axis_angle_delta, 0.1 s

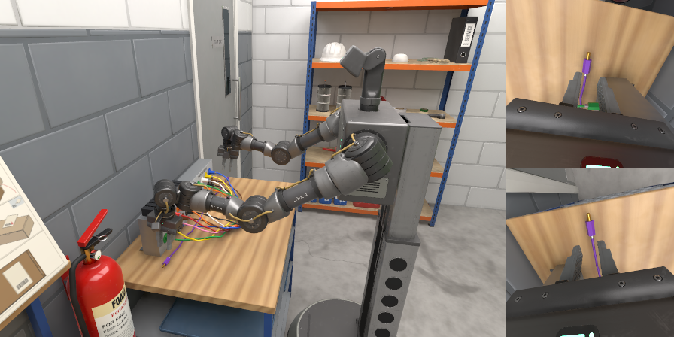R 692 -401 82, 13 -2 -99, -99 -5 -13, 27. L 709 305 83, 12 2 -99, 99 -10 12, 27. Base. Camera 209 1125 771, 20 -90 -40, -98 -21 0

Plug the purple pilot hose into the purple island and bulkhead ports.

right position: 0.1 -1.4 -1.5; rotation: 0.22 0.78 -0.59 5.3
left position: 0.2 0.3 -1.5; rotation: -0.21 0.67 0.71 4.7
base: 0.0 0.0 0.0
